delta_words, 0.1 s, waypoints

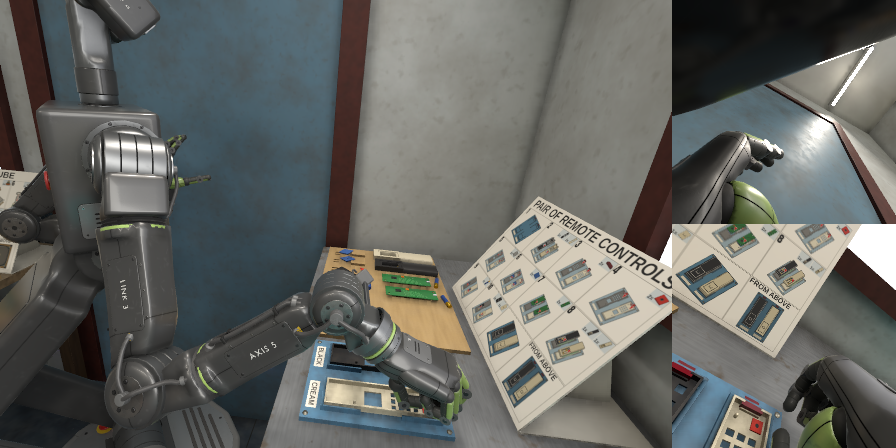R 167 400 373, 23 97 1, 96 -22 -17, 8, tips 17 30 106, 18 64 108, 6 43 74, -10 40 66, -22 39 59. L -367 172 927, 82 -49 29, 50 86 6, 96, tips 15 12 123, 21 -106 124, 4 -106 125, -13 -107 122, -28 -104 102. Base. Camera 435, 3 33 94, 100 -8 0

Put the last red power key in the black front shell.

R left 7 up 33 away 69 ccw 11 tipleft 2 open 1t501499500i500501500m500500500r500500500l500500500 L away 1 tipnear 1 tipleft 1t500500500i500500500m500500500r500500500 B500500501
